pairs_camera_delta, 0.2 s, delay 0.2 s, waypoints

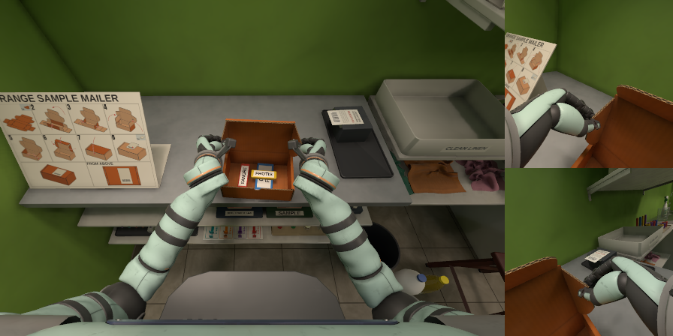R 133 -68 634, -43 -26 87, 86 -42 29, 0, tips 14 35 104, 17 45 105, 4 44 104. L -86 -75 639, 47 -24 85, 82 47 -33, 0, tips 15 -34 104, 17 -45 105, 5 -44 104. Base. Head 0 54. Camera 1527, 0 -57 -82

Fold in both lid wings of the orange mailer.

R: position x=-30 y=+4 z=-2 rotation rx=+0.0 ry=+1.4 rz=+2.0 thumb thumb_x=+3 thumb_y=+26 thumb_z=-14 index index_x=-1 index_y=-19 index_z=-10 middle middle_x=+0 middle_y=-6 middle_z=-3 | L: position x=+2 y=+0 z=+0 rotation rx=-0.1 ry=+0.8 rz=+0.5 thumb thumb_x=+2 thumb_y=-28 thumb_z=-15 index index_x=-1 index_y=+18 index_z=-9 middle middle_x=-1 middle_y=+6 middle_z=-3 | base forward=+0 left=-1 turn_left=+0.0
